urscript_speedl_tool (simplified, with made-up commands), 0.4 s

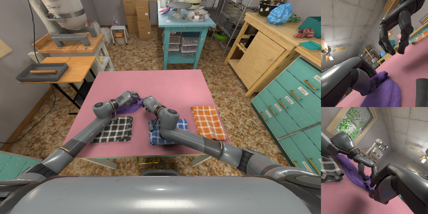R -89 520 373, -32 85 42, -53 -53 66, 6, tips 17 35 123, 25 59 125, 6 58 125, -14 59 121. L -160 558 455, 51 74 44, -55 67 -49, 2, tips 17 -43 121, 25 -62 125, 6 -61 125, -13 -55 122. Base. Head 0 54. Camera 694, 0 81 58, 100 0 0

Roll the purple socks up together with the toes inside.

right: speedl(in_tool([0.000, 0.000, 0.000, 0.00, 0.00, 0.00]), a=5)
right: rq_move(238)
right: set_thumb([0.000, 0.000, 0.000])
right: set_index([0.000, 0.000, 0.000])
right: set_middle([0.000, 0.000, 0.000])
right: set_ring([0.000, 0.000, 0.000])
left: speedl(in_tool([0.001, -0.001, 0.003, -0.31, 0.02, -0.02]), a=5)
left: rq_move(255)
left: set_thumb([0.001, -0.002, -0.001])
left: set_index([0.000, 0.000, 0.000])
left: set_middle([0.000, 0.000, 0.000])
left: set_ring([0.000, 0.003, -0.001])
set_base([-0.001, 0.000, 0.003])
set_head([0.00, 0.00])
